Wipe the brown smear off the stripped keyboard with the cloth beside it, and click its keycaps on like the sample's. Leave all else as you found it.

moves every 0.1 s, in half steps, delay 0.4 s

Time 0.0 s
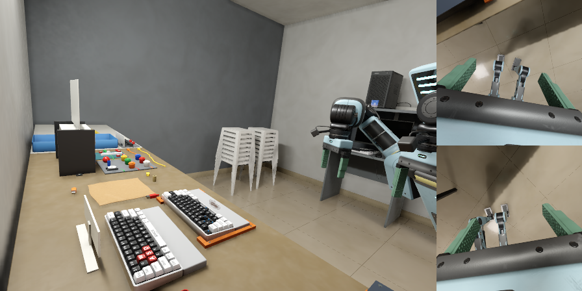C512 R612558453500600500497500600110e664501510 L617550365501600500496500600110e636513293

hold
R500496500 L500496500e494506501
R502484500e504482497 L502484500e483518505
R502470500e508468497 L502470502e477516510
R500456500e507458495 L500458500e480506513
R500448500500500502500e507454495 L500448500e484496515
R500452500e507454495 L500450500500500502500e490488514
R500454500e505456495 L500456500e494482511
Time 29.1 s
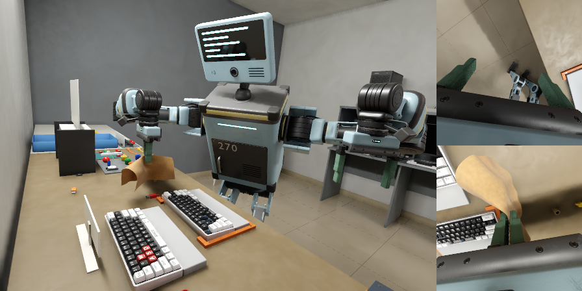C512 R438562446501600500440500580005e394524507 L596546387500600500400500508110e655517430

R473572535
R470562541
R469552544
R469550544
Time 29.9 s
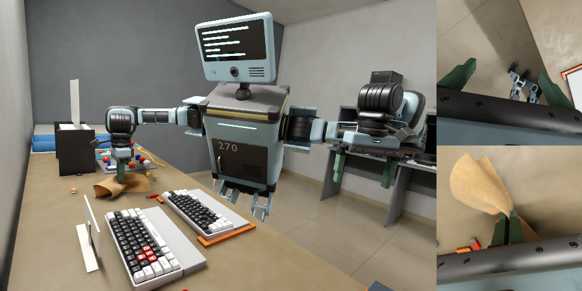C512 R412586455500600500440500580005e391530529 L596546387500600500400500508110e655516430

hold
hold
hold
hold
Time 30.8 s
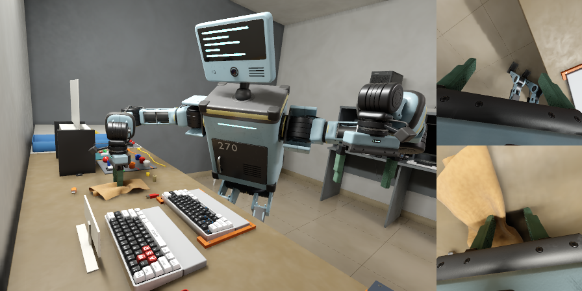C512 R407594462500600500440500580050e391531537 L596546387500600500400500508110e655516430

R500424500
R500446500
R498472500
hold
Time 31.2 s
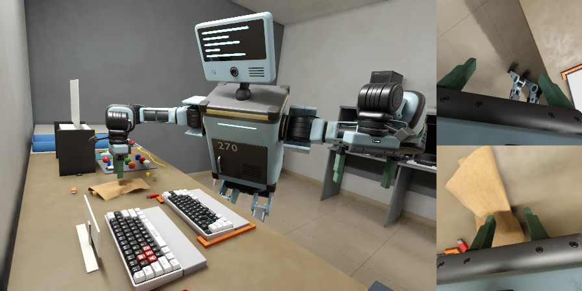C512 R407581462500600500440500580050e391529538 L596546387500600500400500508110e655516430

R500500500
hold
R499502504500502500497
R490502524500518500500
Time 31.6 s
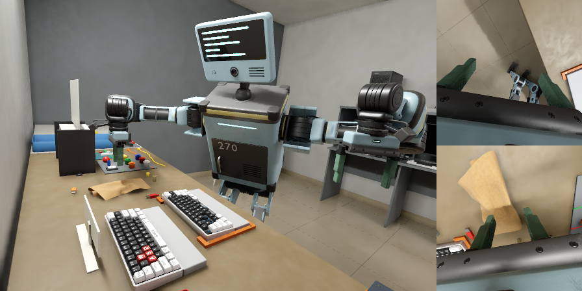C512 R407571462500600500440500580050e391526537 L596546387500600500400500508110e655516430

R479504546500536500495
R469506570500552500500
R464506587500566500495
R462506591500570500500
R462506589500572500495
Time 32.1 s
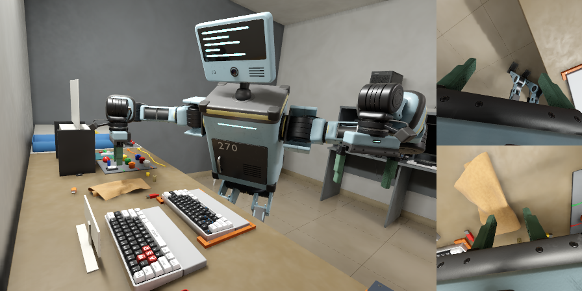C512 R406571464500600500444500583047e391526539 L596546387500600500400500508110e655516430

R463506585500570500500e534490584
R463506583500570500495
R465506581500572500500
R467506581502572500500
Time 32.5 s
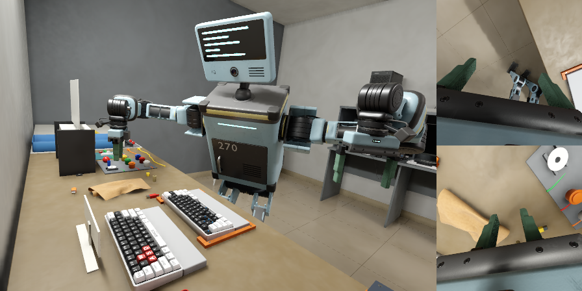C512 R397573484500600500494500600033e395522559 L596546387500600500400500508110e655516430

R467506581502566500500
R463506583500560500500e546492557
R462508587500556500500e547496553
R460508592500554500497e549492549
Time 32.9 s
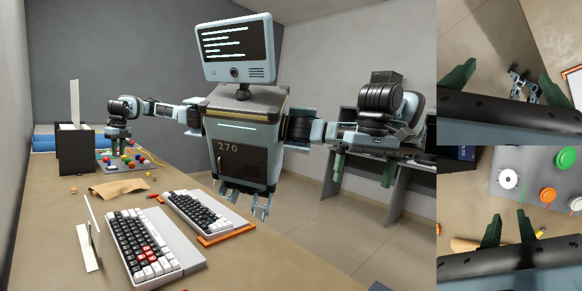C512 R389574502500600500547500588028e404520577 L596546387500600500400500508110e655517430

R461506594500556500497e548490543
R460506592500560500500e542490536
R458508592500564500500e537494530
R459508594500568500500e535496527
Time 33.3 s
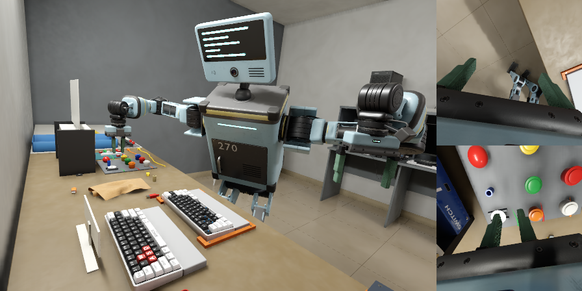C512 R381576521500600500582500558027e414517589 L596546387500600500400500508110e655517430

R460510592500570500500e530500521
R462514589502570500500e523496514
R465524581502568500500e516498510
R468534574500566502500e509506507
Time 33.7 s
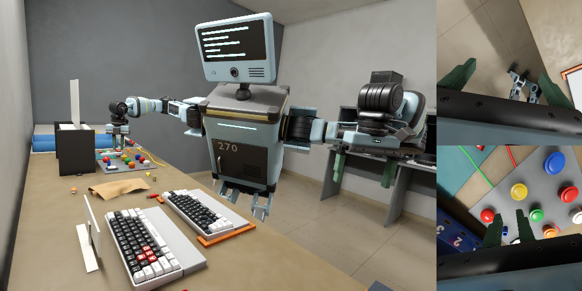C512 R372578542500600500599500514025e423515598 L596546387500600500400500508110e655517430

R475538555500554502500e503510504
R484536537500538500500
R491522518500520500500
hold
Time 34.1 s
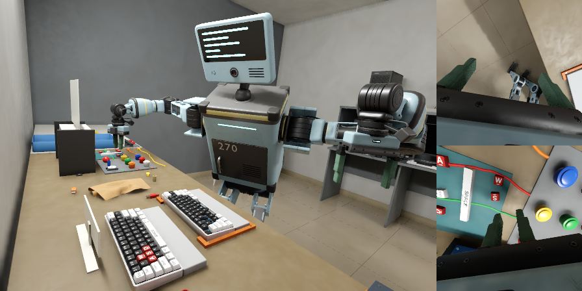C512 R365581559501600500595499467025e428515601 L597546387500600500400500508110e655517430

hold
hold
hold
hold
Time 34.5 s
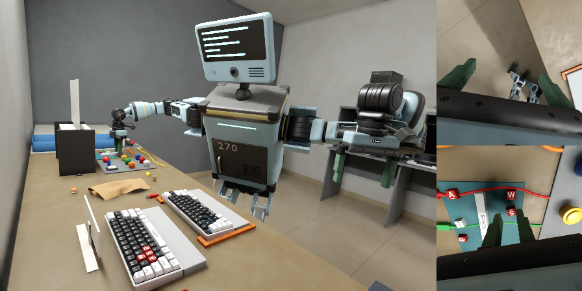C512 R361588568500600500580499440025e428517601 L596546387500600500400500508110e655517430

R502510498500498500500
R503520493500496500500
R503522493
R502518498
R500516500
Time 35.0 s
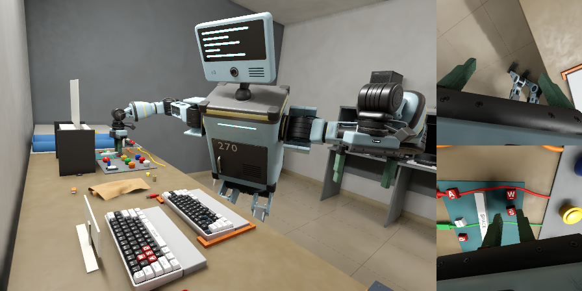C512 R361588568500600500580500440025e428517601 L596546387500600500400500508110e655517430

R500514500
R500510500
hold
hold
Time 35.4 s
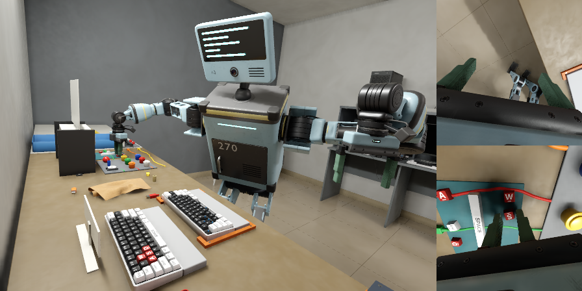C512 R361593567500600500581500442025e428517601 L596546387500600500400500508110e655517430

R500498500500500500489
hold
hold
hold
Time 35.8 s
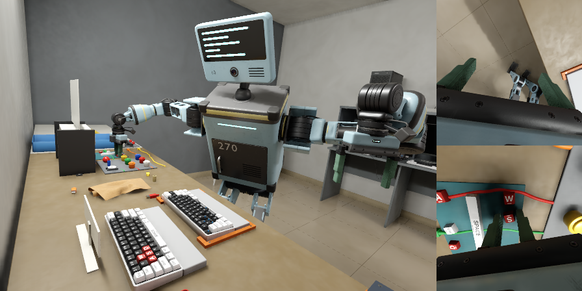C512 R361594567500600500581500442025e427518601 L596546387500600500400500508110e655517430

hold
R500492500500500500496
R500484500
R500470500e509498505
R500464500e509494505
R500474500e502498502
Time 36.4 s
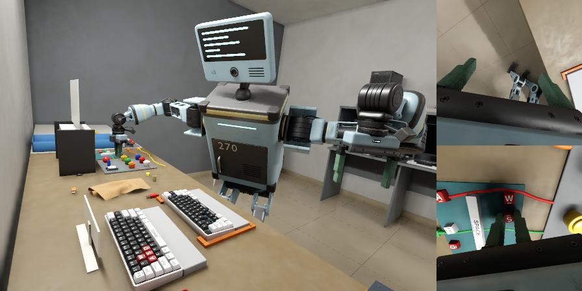C512 R361594567500600500581500442017e427518601 L596546387500600500400500508110e655517430

Re500498500
hold
hold
hold
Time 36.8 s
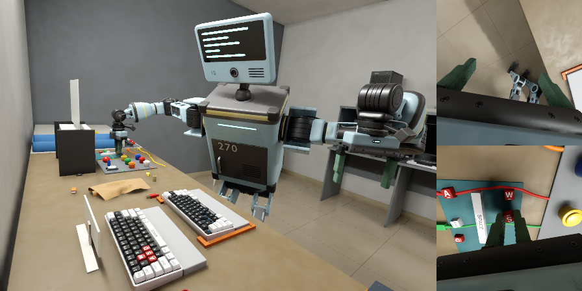C512 R361588567500600500581500442017e428517601 L596546387500600500400500508110e655517430

hold
R512480484
R527462465500502500500
R543462444502504500500e509488505
R556472424500506500500e504494501
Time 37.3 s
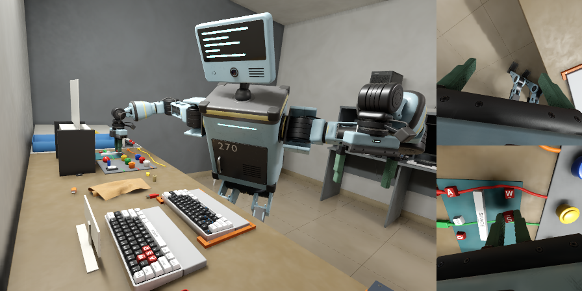C512 R361587567500600500581500442017e428516601 L596546387500600500400500508110e655517430

R561486413e498496498
R560496411500504500500e487500492
R560500409500504498500
R562502411500504498500
